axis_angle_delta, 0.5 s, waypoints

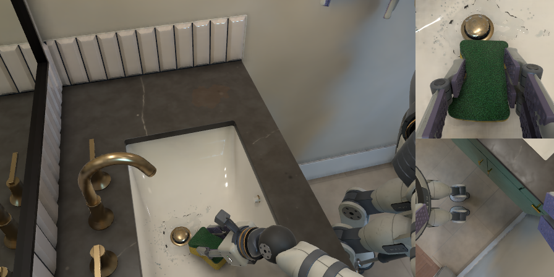R 283 -13 1097, -4 43 -90, 100 -1 -5, 120. L 379 435 693, 65 -6 -76, -9 -100 0, 44. Camera 194 767 1475, 34 -58 -74, -86 -51 0

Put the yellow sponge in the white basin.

right position: 0.0 0.0 0.0
left position: -0.1 0.2 -0.6; rotation: 0.48 0.62 0.62 0.3; gripper: 4.2
